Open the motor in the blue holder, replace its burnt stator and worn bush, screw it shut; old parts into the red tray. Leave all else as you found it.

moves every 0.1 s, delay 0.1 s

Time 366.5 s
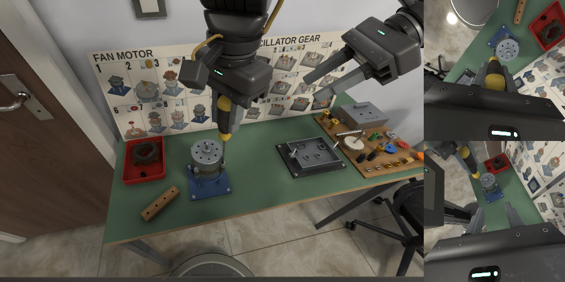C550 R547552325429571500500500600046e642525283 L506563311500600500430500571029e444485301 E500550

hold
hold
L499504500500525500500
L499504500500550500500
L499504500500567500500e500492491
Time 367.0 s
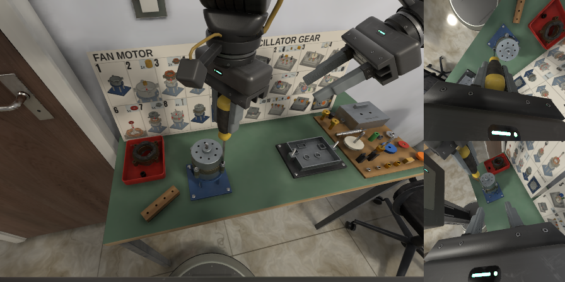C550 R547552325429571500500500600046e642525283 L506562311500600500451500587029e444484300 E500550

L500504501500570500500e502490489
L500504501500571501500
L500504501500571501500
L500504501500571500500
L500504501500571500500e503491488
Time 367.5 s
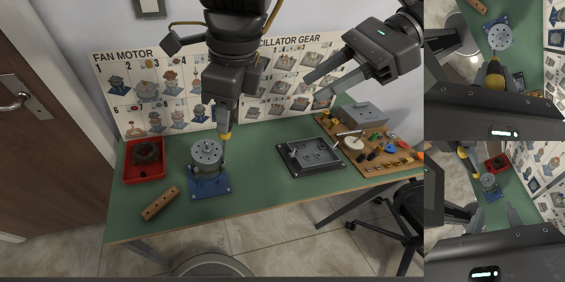C550 R547552325429571500500500600046e642525283 L506563311500600500557500582029e444479295 E500550

L500504500500570500500e503490487
L500504500501570500500e504490486
L500504500501570500500e504492488
L500504501500571500500e505492487
L500504501500571500500
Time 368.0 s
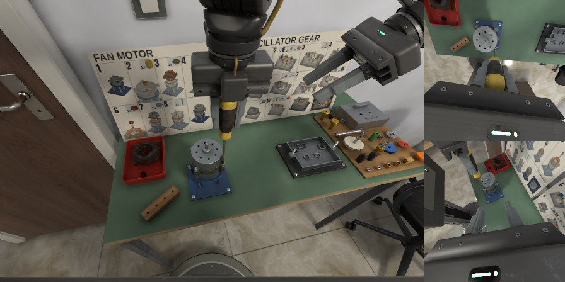C550 R547552325429571500500500600046e642525283 L506563311500600500599500484029e446475288 E500550

L500504500500571500500
L500504500501571500500
L500504500501571500500
L500504500500570500500e506493486
L500504500500571500500e507493485
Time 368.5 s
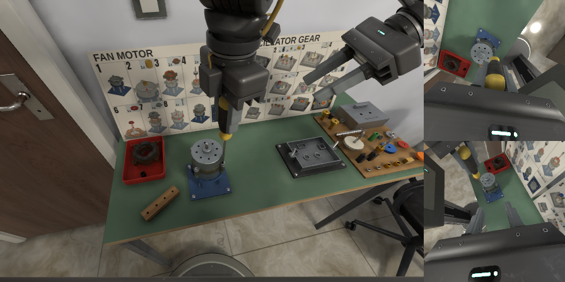C550 R547552325429571500500500600046e642525283 L507563311500600500528500404029e448471282 E500550

L500504500500571500500e504496492
L500503500500570500500e502498496
L500501500500570500500e499500501
L499498500499562499500
L500497500500521499500
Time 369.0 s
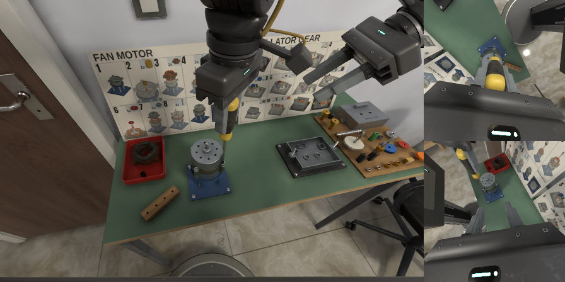C550 R547552325429571500500500600046e642524283 L506563311500600500427500431029e449470280 E500550

L500496500500473500500
L500497500500441500500
L500498500500433500500
L500500501500431500500
L500500500500431500500e497507512
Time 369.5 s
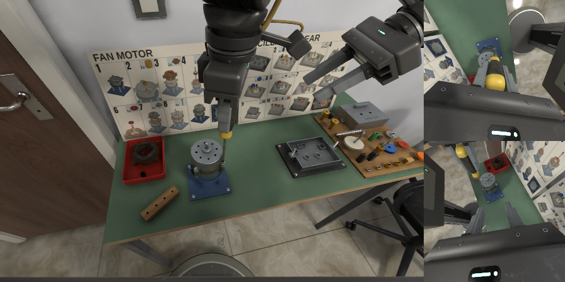C550 R547552325429571500500500600046e642524283 L506561311500600500493500400029e446473285 E500550

L500500500500430500500
L500500500501431500500
L500500500500431500500
L500500500500431500500e499508512
L500500500500431500500
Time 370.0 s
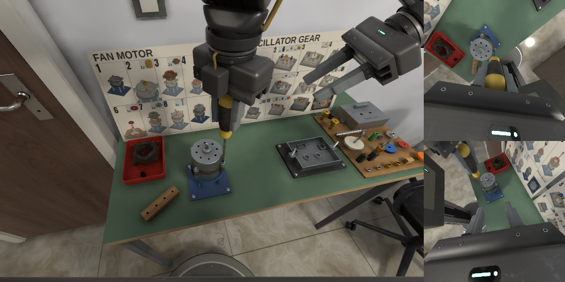C550 R547552325429571500500500600046e642524283 L506562311500600500588500452029e444477291 E500550

L500500500500431501500
L499500500500431500500
L499500500500431500500e499509511
L499500500500431500500e499505506
L499500499500432500500
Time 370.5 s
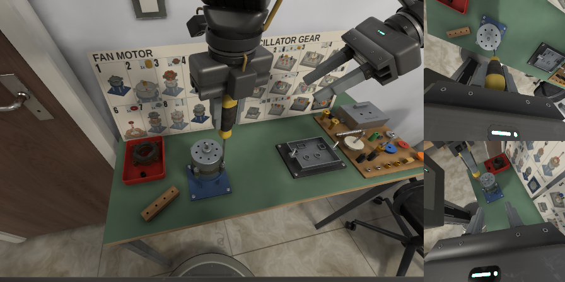C550 R547552325429571500500500600046e642525283 L506562311500600500582500558029e444481296 E500550

L500499499500431500500e500507508
L500500499500431500500
L500500500500431500500e500503504
L500501500500431500500e499502502
L499503499500430500500
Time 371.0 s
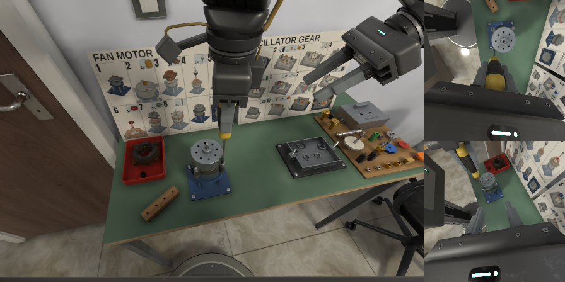C550 R547552325429571500500500600046e642525283 L506562311499600500483500599029e444483299 E500550

L500506499500435500500e499511511
L500506500500456500500e499509509
L500504500500480500500e500504504
Le499502502
hold
